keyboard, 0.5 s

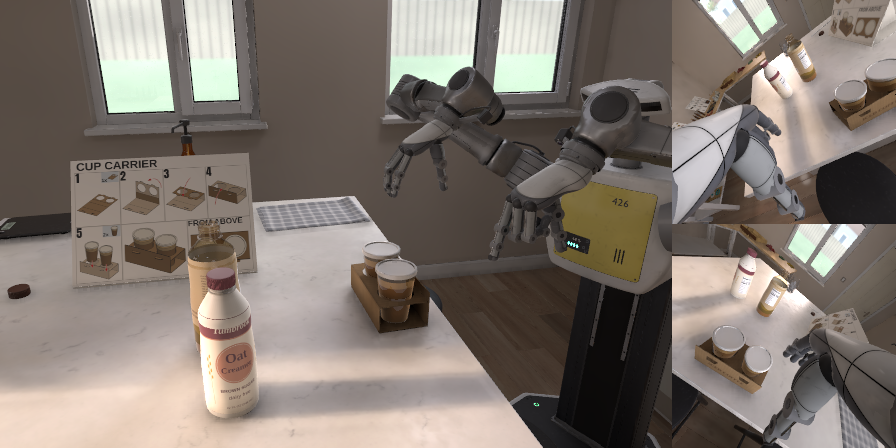R 179 313 1051, 0 100 0, -97 0 -24, 104, tips 9 -10 133, 25 112 134, 7 112 135, -12 113 132. L 306 322 742, 0 100 0, 95 0 31, 73, tips 9 10 133, 16 -112 134, 7 -47 80, -11 -44 71. Base. Camera 540, 0 35 94, 100 1 0

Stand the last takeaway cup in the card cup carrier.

esc
